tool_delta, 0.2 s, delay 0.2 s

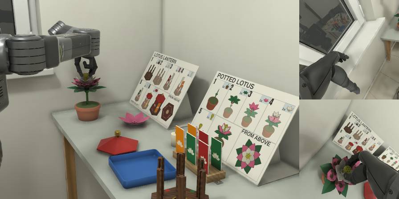R -289 377 1604, 0 100 0, 93 0 36, 21, tips 15 29 124, 24 65 126, 6 65 125, -10 40 65, -21 39 59. L -796 235 1378, 0 100 0, 0 0 -100, 96, tips 15 12 123, 21 -106 124, 4 -106 125, -13 -107 122, -28 -104 102. Camera 591, 0 30 95, 100 0 0

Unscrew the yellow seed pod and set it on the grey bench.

R498501501501499408484t502518494i499489496m499492497r500500496l501501496 L500501500500500500500
